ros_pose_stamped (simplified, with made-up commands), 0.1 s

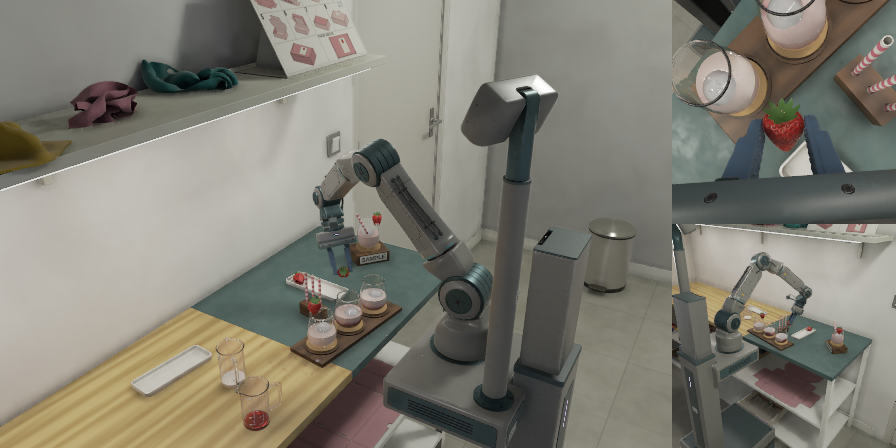R 489 -106 125, -37 22 -90, 71 69 -12, 35. Base. Camera -399 1248 1015, 51 -76 -42, -84 -55 -2
pose: {position: {x: 0.4893, y: -0.1061, z: 0.1247}, orientation: {x: -0.391, y: -0.893, z: -0.028, w: 0.220}}
gripper: {position: 0.0345}
base: {forward: 0.0000, left: 0.0000, turn_left: 0.000}

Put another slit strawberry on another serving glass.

pose: {position: {x: 0.4780, y: -0.0939, z: 0.1369}, orientation: {x: -0.418, y: -0.864, z: -0.071, w: 0.272}}
gripper: {position: 0.0338}
